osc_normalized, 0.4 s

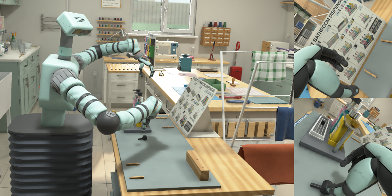R 438 -128 82, -14 25 -96, 33 92 19, 27, tips 13 12 105, 13 66 105, 5 37 62. L 497 259 273, 0 0 -100, -94 34 0, 39, tips 13 -13 104, 20 -65 105, 5 -65 105. Base. Camera 164 -1729 631, 17 96 -24, 99 -16 5

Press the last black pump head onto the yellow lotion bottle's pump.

[-0.003, -0.023, -0.018, 0.082, 0.045, -0.421, 0.33, 0.000, 0.000, 0.000, 0.000, 0.000, 0.000, 0.000, 0.000, 0.000, 0.000, 0.000, 0.000, 0.000, 0.000, 0.000, 0.01, 0.000, 0.000, 0.000, 0.000, 0.000, 0.000, 0.000, 0.000, 0.000, 0.000, 0.000, 0.000]
